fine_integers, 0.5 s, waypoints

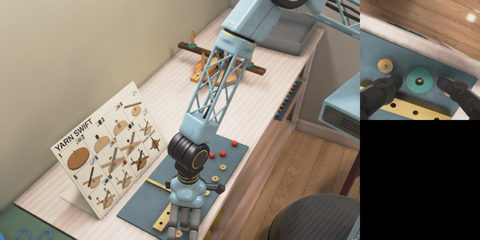R 309 646 37, 0 0 -100, -59 81 0, 52, tips 0 -39 176, 30 122 159, 0 36 178, -30 124 157. Base. Camera -171 1125 1006, 55 -52 -65, -69 -73 -1
30942,64580,3677,9742,-29820,31,5189,0,-3893,17554,3034,12232,15918,0,3626,17795,-3034,12437,15734,0,0,0

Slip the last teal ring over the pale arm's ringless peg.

31015,64624,2952,9759,-29846,-2,2343,0,-2448,17376,3034,11902,16244,0,1592,17421,-3034,11938,16234,1,0,1
